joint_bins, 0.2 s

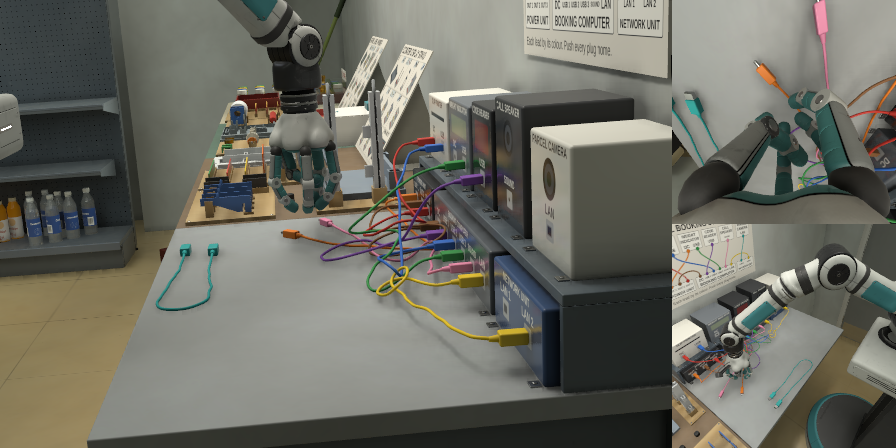R joints -39 55 78 1 47 88, 551 407 68, 0 1 -100, 66 -75 -1, 30, tips 0 28 101, 21 -7 147, 12 17 147, -12 17 147, -21 -7 147. Torso joints 710. Base. Camera 547 -1089 379, 3 97 -23, 100 -5 -7

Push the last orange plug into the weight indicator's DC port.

122 134 128 127 121 127 48 128 128 128 128 128 128 128 128 128 128 128 128 128 128 128 128 128 128 128
